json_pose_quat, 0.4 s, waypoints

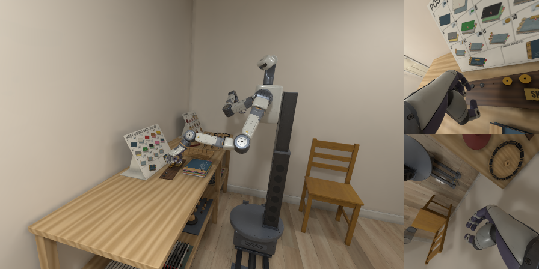R 251 -566 335, -94 -3 -35, 34 -25 -91, 13, tips 15 33 124, 24 61 125, 7 61 125, -10 40 66, -21 39 59. L 564 487 71, -1 0 -100, -82 -58 1, 13, tips 18 -27 106, 17 -67 108, 6 -43 74, -10 -40 66, -22 -39 59. Base. Camera 41 1583 590, 29 -92 -25, -95 -31 5
{"right": {"position": [0.251, -0.566, 0.335], "rotation": [0.340, -0.641, -0.511, 0.460], "gripper": 0.013, "thumb": [0.015, 0.033, 0.124], "index": [0.024, 0.061, 0.125], "middle": [0.007, 0.061, 0.125], "ring": [-0.010, 0.040, 0.066], "little": [-0.021, 0.039, 0.059]}, "left": {"position": [0.564, 0.487, 0.071], "rotation": [0.003, 0.889, -0.459, -0.002], "gripper": 0.013, "thumb": [0.018, -0.027, 0.106], "index": [0.017, -0.067, 0.108], "middle": [0.006, -0.043, 0.074], "ring": [-0.010, -0.040, 0.066], "little": [-0.022, -0.039, 0.059]}, "base": [0.000, 0.000, 0.000]}

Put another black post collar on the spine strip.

{"right": {"position": [0.250, -0.566, 0.335], "rotation": [0.345, -0.640, -0.506, 0.464], "thumb": [0.015, 0.032, 0.124], "ring": [-0.010, 0.041, 0.066], "little": [-0.021, 0.040, 0.059]}, "left": {"position": [0.612, 0.501, 0.031], "rotation": [0.001, 0.887, -0.461, 0.002], "gripper": 0.014, "thumb": [0.018, -0.027, 0.107], "index": [0.017, -0.067, 0.107], "ring": [-0.010, -0.039, 0.065], "little": [-0.021, -0.038, 0.059]}, "base": [0.000, -0.001, -0.001]}
